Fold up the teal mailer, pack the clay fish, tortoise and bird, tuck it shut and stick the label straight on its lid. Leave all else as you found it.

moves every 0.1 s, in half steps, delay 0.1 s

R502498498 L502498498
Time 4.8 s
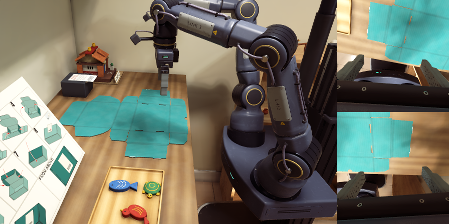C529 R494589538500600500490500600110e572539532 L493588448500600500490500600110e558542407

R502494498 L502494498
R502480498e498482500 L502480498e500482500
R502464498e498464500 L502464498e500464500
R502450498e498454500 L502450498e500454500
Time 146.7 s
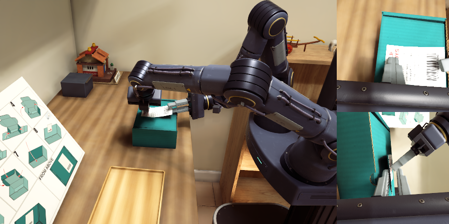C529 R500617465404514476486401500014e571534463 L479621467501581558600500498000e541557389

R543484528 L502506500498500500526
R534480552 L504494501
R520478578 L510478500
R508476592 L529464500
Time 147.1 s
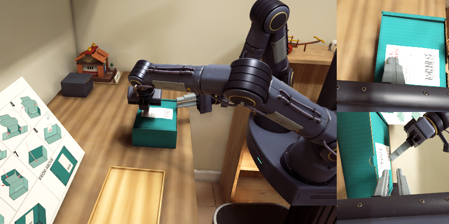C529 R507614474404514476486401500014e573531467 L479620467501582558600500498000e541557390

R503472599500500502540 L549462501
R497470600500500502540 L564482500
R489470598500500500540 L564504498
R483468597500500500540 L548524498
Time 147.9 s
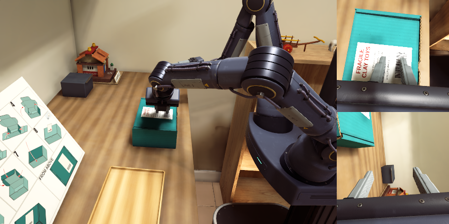C529 R502602514404513476486401500083e573522500 L493621467501582558600500499026e549548383

R497492524 L504514501
R499496506
R500498502
hold
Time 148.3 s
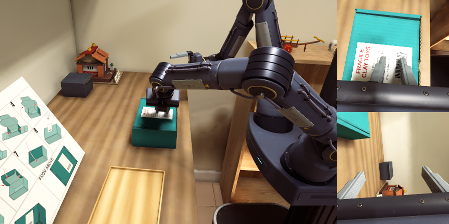C529 R501600519404513476486401499110e574522504 L493621467500581558600501499026e549549383

hold
L504504499
L503490497498500498540
L502466480496498499540
L503442458493494503540
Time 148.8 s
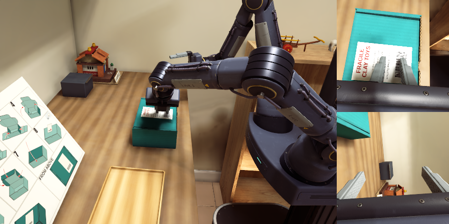C529 R501600519404514476486401500110e574522504 L493619465500582557600501499033e550547382

L505432429489492504540
L505434411487490505540
L506438399487488505540
L513442396487488505537
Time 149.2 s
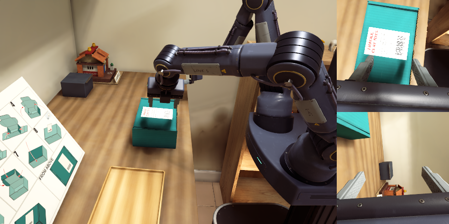C529 R501600519404513476486401500110e574522504 L494605448493587550600505506087e562537376

L515448393484488507500
L518456398484490507500
L516466416489492504500
L513476439493494503500
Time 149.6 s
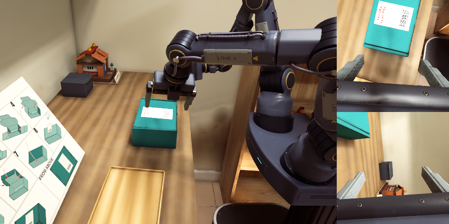C529 R501600519404513476486401500110e574522504 L498595427485590540599510514110e577530371

L508488471496498501500
hold
hold
hold
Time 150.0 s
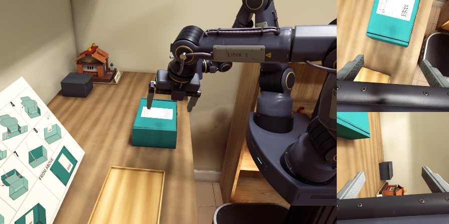C529 R501600519404513476486401500110e574522504 L498594423485591538598511514110e579529370

hold
hold
hold
hold
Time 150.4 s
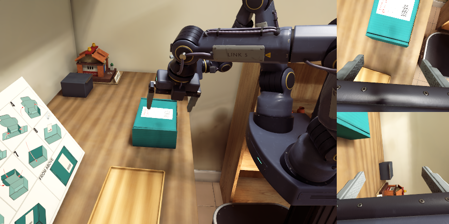C529 R501600519404513476486401499110e574522504 L498594423485591538598511514110e579529370

hold
hold
hold
hold
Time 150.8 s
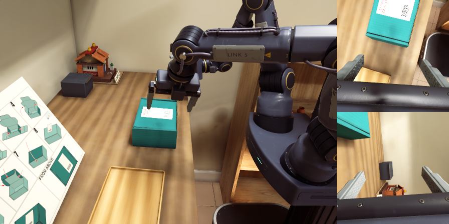C529 R501600519404513476486401500110e574522504 L498594423485591538598511514110e579529370

done
